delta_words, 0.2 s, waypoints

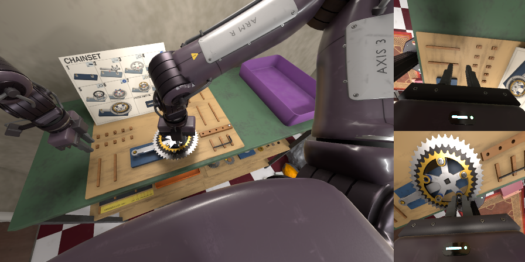R -59 427 246, 0 100 0, 100 0 -1, 11. L -387 420 226, 0 100 0, -33 0 94, 30. Base. Camera 1389, 0 83 56, 100 0 0

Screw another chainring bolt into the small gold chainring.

R down 1 ccw 5 close 10 L right 0 cw 1 B500500500
